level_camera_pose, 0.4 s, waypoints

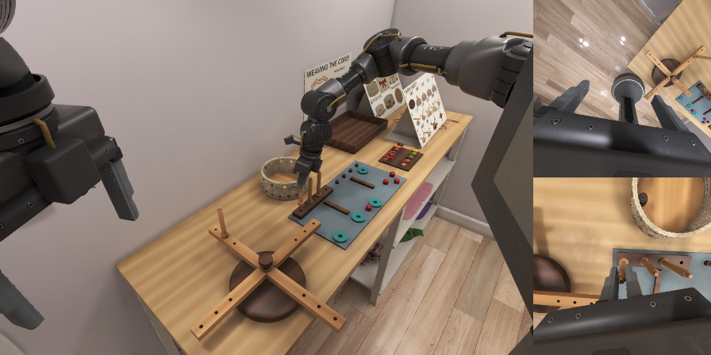R 87 599 803, -19 98 10, 46 0 89, 13. L -179 201 178, 0 100 0, 28 0 96, 110. Camera 1552, -3 58 82, 100 5 0
R522650451481598510546500589013 L455550294500600500528500596110

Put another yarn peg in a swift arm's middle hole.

R522633437481598508540500592000
